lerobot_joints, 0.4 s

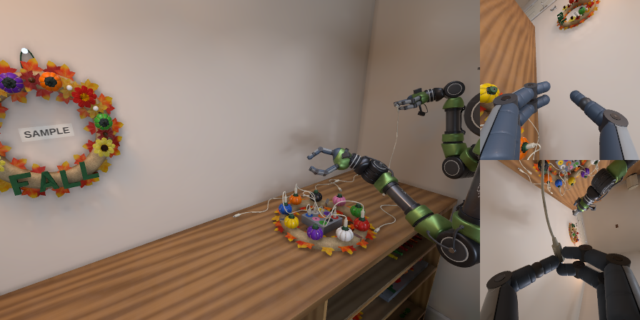R joints 23 29 137 50 -98 -105, 526 -174 481, 33 91 -26, -92 37 12, 0, tips 0 -10 128, 12 11 131, -12 2 127. L joints -11 -5 120 -98 -38 -138, 573 321 293, 57 81 -14, 53 -23 82, 30, tips 0 24 145, 12 -23 146, -12 -23 146. Torso joints 612. Base. Camera -89 1071 630, 81 -50 -31, -53 -85 -3
{"right_j1.pos": 23.1, "right_j2.pos": 29.2, "right_j3.pos": 137.5, "right_j4.pos": 49.5, "right_j5.pos": -97.7, "right_j6.pos": -104.9, "right_grip.pos": 0, "right_thumb_x.pos": 0.0, "right_thumb_y.pos": -9.8, "right_thumb_z.pos": 128.2, "right_index_x.pos": 11.5, "right_index_y.pos": 10.7, "right_index_z.pos": 130.9, "right_middle_x.pos": -11.5, "right_middle_y.pos": 1.8, "right_middle_z.pos": 127.0, "left_j1.pos": -11.0, "left_j2.pos": -5.0, "left_j3.pos": 120.1, "left_j4.pos": -98.3, "left_j5.pos": -38.2, "left_j6.pos": -137.9, "left_grip.pos": 24, "left_thumb_x.pos": 0.0, "left_thumb_y.pos": 24.2, "left_thumb_z.pos": 145.3, "left_index_x.pos": 11.5, "left_index_y.pos": -23.0, "left_index_z.pos": 146.4, "left_middle_x.pos": -11.5, "left_middle_y.pos": -22.7, "left_middle_z.pos": 146.5, "t1.pos": 612.0, "forward.pos": 0.0, "left.pos": 0.0, "turn_left.pos": 0.0}

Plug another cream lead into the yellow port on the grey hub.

{"right_j1.pos": 22.8, "right_j2.pos": 29.8, "right_j3.pos": 134.9, "right_j4.pos": 48.7, "right_j5.pos": -96.1, "right_j6.pos": -106.2, "right_grip.pos": 0, "right_thumb_x.pos": 0.0, "right_thumb_y.pos": -1.9, "right_thumb_z.pos": 124.2, "right_index_x.pos": 11.5, "right_index_y.pos": -0.5, "right_index_z.pos": 124.4, "right_middle_x.pos": -11.5, "right_middle_y.pos": -0.2, "right_middle_z.pos": 126.0, "left_j1.pos": -9.7, "left_j2.pos": -5.8, "left_j3.pos": 118.8, "left_j4.pos": -104.8, "left_j5.pos": -34.1, "left_j6.pos": -132.8, "left_grip.pos": 24, "left_thumb_x.pos": 0.0, "left_thumb_y.pos": 24.0, "left_thumb_z.pos": 145.3, "left_index_x.pos": 11.5, "left_index_y.pos": -23.6, "left_index_z.pos": 146.1, "left_middle_x.pos": -11.5, "left_middle_y.pos": -22.6, "left_middle_z.pos": 146.9, "t1.pos": 612.0, "forward.pos": 0.3, "left.pos": -0.1, "turn_left.pos": 0.0}
